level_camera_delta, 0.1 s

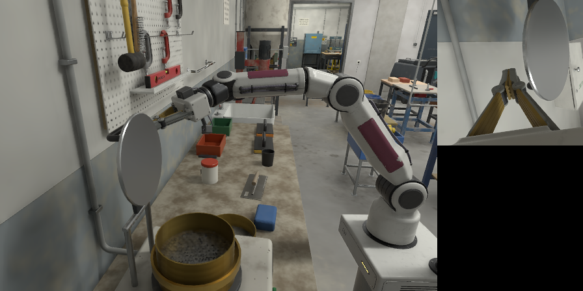R -188 235 692, -75 29 -60, 62 0 -78, 0. Camera 1540, 0 37 93, 100 0 0

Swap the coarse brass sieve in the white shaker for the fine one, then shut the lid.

R503500499
